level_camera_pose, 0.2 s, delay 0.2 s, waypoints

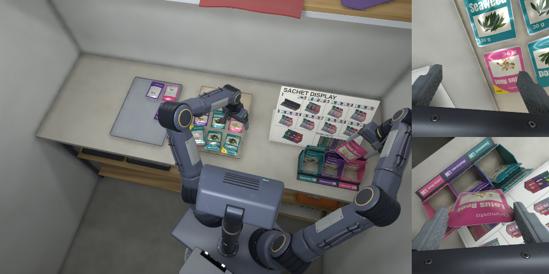R 545 1021 453, -28 96 3, -70 -23 67, 79. L 92 1160 657, 18 98 -4, -76 16 62, 92. Base. Camera 1305, -5 89 45, 100 5 0
R636755363472596503430477567079 L523790414518598496424516562092 B500500500

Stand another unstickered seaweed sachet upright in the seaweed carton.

R650763360495600497405496530078 L503800427503600500404503526092 B500499500
